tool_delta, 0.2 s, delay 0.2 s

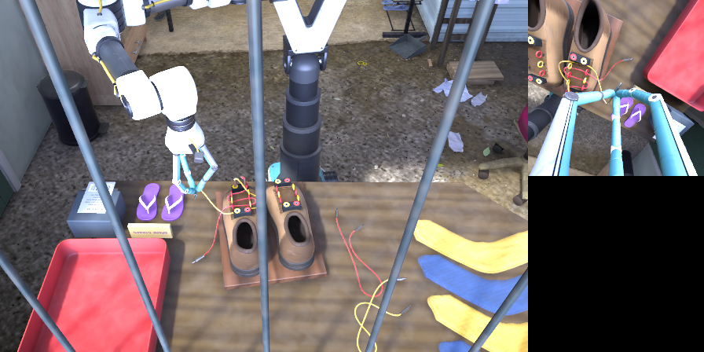R -186 836 765, 1 100 0, -100 1 1, 0, tips 0 -9 199, 5 3 199, -4 3 199. Base. Camera 1835, -1 72 69, 100 2 0

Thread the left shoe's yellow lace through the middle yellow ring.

R529476401500500510499t500506498i491494496m508495496 B500500500
